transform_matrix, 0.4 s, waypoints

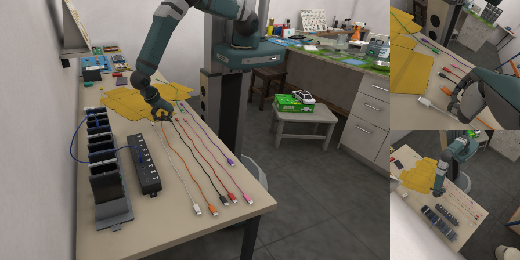R 149 -444 36, -21 -18 -96, 8 98 -20, 0, tips 17 38 106, 19 52 108, 6 45 65. Base. Camera 1078 -650 556, -80 32 -51, 37 93 0
matrix: -0.974 0.081 -0.210 0.149 0.120 0.977 -0.177 -0.444 0.191 -0.197 -0.962 0.036; gripper: 0.000; thumb: 0.017 0.038 0.106; index: 0.019 0.052 0.108; middle: 0.006 0.045 0.065
base: 0.000 0.000 0.000

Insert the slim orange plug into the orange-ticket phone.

matrix: -0.942 0.242 -0.232 0.176 0.326 0.817 -0.475 -0.444 0.075 -0.523 -0.849 0.090; thumb: 0.019 0.052 0.098; index: 0.022 0.038 0.098; middle: 0.006 0.045 0.063
